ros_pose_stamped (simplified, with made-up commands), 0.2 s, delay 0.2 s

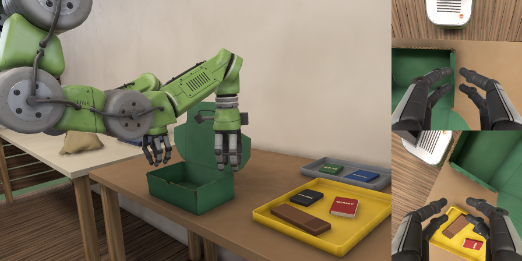R 487 -202 154, 0 -1 -100, 84 54 0, 35, tips 18 -25 147, 18 26 147, -18 25 146, -18 -26 147. L 466 119 107, 0 -3 -100, -3 100 -3, 12, tips 18 12 146, 18 -16 147, -18 -17 147, -18 13 146. Base. Camera -90 -747 406, 64 75 -20, 75 -66 -7
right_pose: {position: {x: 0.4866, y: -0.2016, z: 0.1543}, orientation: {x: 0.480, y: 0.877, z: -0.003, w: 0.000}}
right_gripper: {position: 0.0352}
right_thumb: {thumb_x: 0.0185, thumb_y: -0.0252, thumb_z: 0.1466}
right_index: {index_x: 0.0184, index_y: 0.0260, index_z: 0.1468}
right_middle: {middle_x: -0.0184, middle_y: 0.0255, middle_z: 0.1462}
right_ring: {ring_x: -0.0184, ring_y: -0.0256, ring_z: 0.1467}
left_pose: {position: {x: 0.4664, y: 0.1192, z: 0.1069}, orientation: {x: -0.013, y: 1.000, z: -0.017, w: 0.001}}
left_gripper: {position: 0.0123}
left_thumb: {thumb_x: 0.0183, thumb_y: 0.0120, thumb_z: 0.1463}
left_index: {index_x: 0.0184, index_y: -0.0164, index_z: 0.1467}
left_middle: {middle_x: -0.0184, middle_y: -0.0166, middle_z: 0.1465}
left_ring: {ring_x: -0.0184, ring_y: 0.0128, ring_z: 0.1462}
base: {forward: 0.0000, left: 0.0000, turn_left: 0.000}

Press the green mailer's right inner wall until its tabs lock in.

right_pose: {position: {x: 0.4864, y: -0.1691, z: 0.1430}, orientation: {x: 0.283, y: 0.959, z: 0.002, w: 0.000}}
right_gripper: {position: 0.0151}
right_thumb: {thumb_x: 0.0185, thumb_y: -0.0166, thumb_z: 0.1467}
right_index: {index_x: 0.0184, index_y: 0.0177, index_z: 0.1468}
right_middle: {middle_x: -0.0184, middle_y: 0.0189, middle_z: 0.1463}
right_ring: {ring_x: -0.0184, ring_y: -0.0173, ring_z: 0.1468}
left_pose: {position: {x: 0.4450, y: 0.1136, z: 0.1047}, orientation: {x: -0.011, y: 0.997, z: -0.010, w: 0.073}}
left_gripper: {position: 0.0000}
left_thumb: {thumb_x: 0.0183, thumb_y: 0.0054, thumb_z: 0.1463}
left_index: {index_x: 0.0184, index_y: -0.0085, index_z: 0.1467}
left_middle: {middle_x: -0.0184, middle_y: -0.0088, middle_z: 0.1466}
left_ring: {ring_x: -0.0184, ring_y: 0.0065, ring_z: 0.1463}
base: {forward: 0.0001, left: 0.0000, turn_left: 0.000}
